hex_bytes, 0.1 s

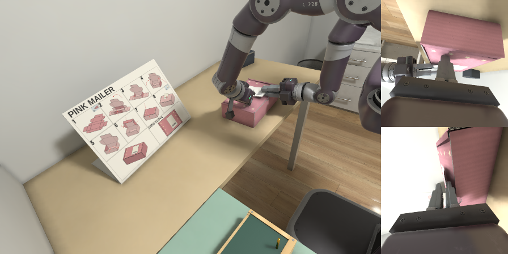R 240 509 795, -75 21 62, 16 98 -14, 12. L 158 512 736, 46 74 50, -74 0 67, 0. Base. Camera 605, -10 64 77, 99 15 0

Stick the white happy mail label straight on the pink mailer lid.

7FF7FD7977E58027FBDE9800800800800800800FF1800800800
